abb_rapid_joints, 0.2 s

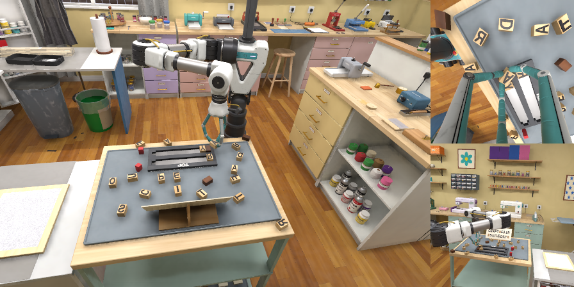R joints 106 42 -95 123 96 -86 118, 512 -99 70, 2 2 -100, 79 -61 1, 23, tips 0 -3 198, 22 12 200, -23 12 200. Torso joints 291. Base. Camera 1327 -64 721, -78 -4 -63, -10 99 6
MoveAbsJ [105.8,41.9,-95.4,123.4,96.4,-86.2,118.4], vmax, fine, tool0;
g_MoveTo 23.2;
Set_thumb [0.0,-2.9,198.3];
Set_index [21.7,12.5,199.6];
Set_middle [-23.1,12.0,199.5];
Set_torso [290.9];
Set_base [0.0,0.0,0.0];

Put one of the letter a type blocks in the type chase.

MoveAbsJ [104.6,44.8,-93.7,123.4,96.4,-86.6,89.2], vmax, fine, tool0;
g_MoveTo 8.7;
Set_thumb [0.0,0.2,197.7];
Set_index [13.2,9.4,197.6];
Set_middle [-14.9,8.7,197.7];
